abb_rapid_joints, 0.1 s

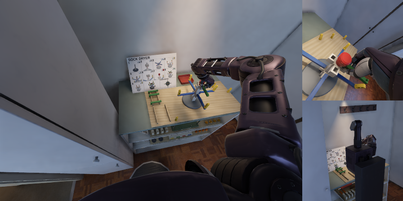R joints 98 47 -133 68 74 -77 122, 525 -458 218, -2 -3 -100, -10 -100 3, 8, tips 13 28 105, 20 49 106, 5 49 105, -9 36 47, -18 35 43. Torso joints 896. Base. Camera 124 -18 708, 59 -12 -80, -20 -98 0
MoveAbsJ [98.0,47.5,-132.6,67.6,74.0,-76.9,121.8], vmax, fine, tool0;
g_MoveTo 8.2;
Set_thumb [12.7,28.1,104.8];
Set_index [19.7,48.7,105.5];
Set_middle [4.9,49.1,105.2];
Set_ring [-8.6,36.2,46.9];
Set_little [-18.3,34.8,42.8];
Set_torso [895.7];
Set_base [0.0,0.0,0.0];

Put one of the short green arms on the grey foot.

MoveAbsJ [97.9,47.4,-132.6,67.5,74.0,-76.8,121.8], vmax, fine, tool0;
g_MoveTo 14.3;
Set_thumb [12.7,24.2,104.8];
Set_index [19.8,52.8,105.5];
Set_middle [4.9,53.2,105.1];
Set_ring [-8.9,35.6,46.6];
Set_little [-18.0,34.8,42.7];
Set_base [0.0,0.1,0.0];
